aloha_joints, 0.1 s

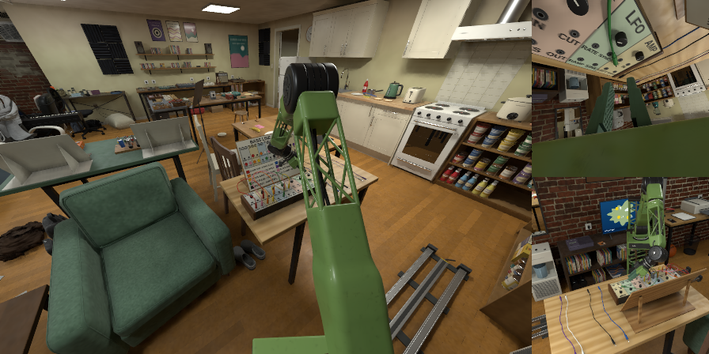R joints -7 42 96 -54 59 -48, 905 -68 926, 5 -69 -72, 100 5 3, 22. Torso joints 554. Base. Head -2 35. Camera 28 192 1493, 82 -3 -57, -3 -100 0
[-0.119, 0.737, 1.678, -0.947, 1.024, -0.845, 0.21, 0.554, 0.000, 0.000, 0.000, -0.033, 0.606]

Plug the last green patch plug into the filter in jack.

[-0.124, 0.753, 1.668, -1.003, 1.055, -0.863, 0.21, 0.554, 0.000, 0.000, 0.000, -0.035, 0.606]
